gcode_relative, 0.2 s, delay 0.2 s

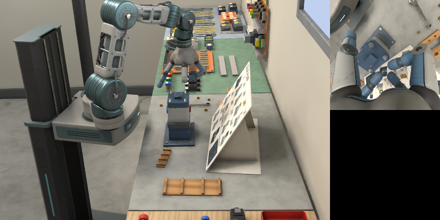R 361 158 1010, 0 0 -100, 98 21 0, 104, tips 0 -102 154, 21 0 125, 0 21 124, -21 0 125. Base. Camera 767 -1436 1713, -27 86 -44, 96 27 -5

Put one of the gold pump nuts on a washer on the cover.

G91 G1 X-9.2 Y10.9 Z-4.3 A-0.2 B0.0 C2.1 S127.7
M100 (thumb) 0.0 -7.0 -6.2
